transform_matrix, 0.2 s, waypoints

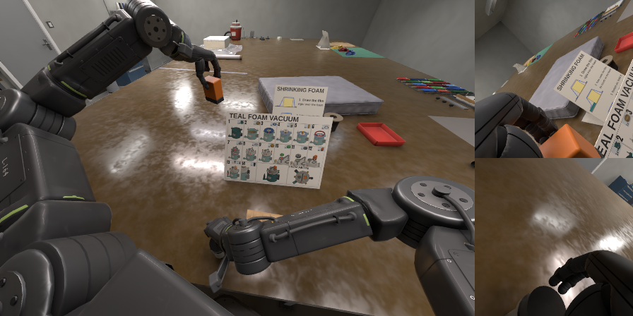R 248 163 87, 0 0 -100, 34 94 0, 65, tips 12 0 105, 20 77 105, 5 78 105, -8 34 55, -18 33 50. L 548 347 407, 26 -6 -96, -94 20 -26, 28, tips 11 -18 104, 17 -58 105, 3 -58 105, -9 -36 47, -18 -35 43. Base. Head 28 43. Camera 128 41 570, 65 34 -68, 46 -89 0
right matrix: -0.940 0.340 -0.003 0.248 0.340 0.940 -0.003 0.163 0.001 -0.004 -1.000 0.087; gripper: 0.065; thumb: 0.012 0.000 0.105; index: 0.020 0.077 0.105; middle: 0.005 0.078 0.105; ring: -0.008 0.034 0.055; little: -0.018 0.033 0.050
left matrix: -0.206 -0.945 0.256 0.548 -0.979 0.197 -0.058 0.347 0.004 -0.262 -0.965 0.407; gripper: 0.028; thumb: 0.011 -0.018 0.104; index: 0.017 -0.058 0.105; middle: 0.003 -0.058 0.105; ring: -0.009 -0.036 0.047; little: -0.018 -0.035 0.043
base: 0.000 0.000 0.000
head: 0.480 0.750

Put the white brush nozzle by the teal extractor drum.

right matrix: -0.940 0.341 0.000 0.247 0.341 0.940 -0.003 0.163 -0.001 -0.003 -1.000 0.076; gripper: 0.064; index: 0.020 0.078 0.105; little: -0.017 0.033 0.050
left matrix: -0.206 -0.944 0.257 0.547 -0.979 0.197 -0.058 0.347 0.004 -0.263 -0.965 0.409; gripper: 0.013; thumb: 0.016 -0.057 0.086; index: 0.017 -0.037 0.098; middle: 0.004 -0.039 0.097; ring: -0.009 -0.035 0.047
head: 0.479 0.750
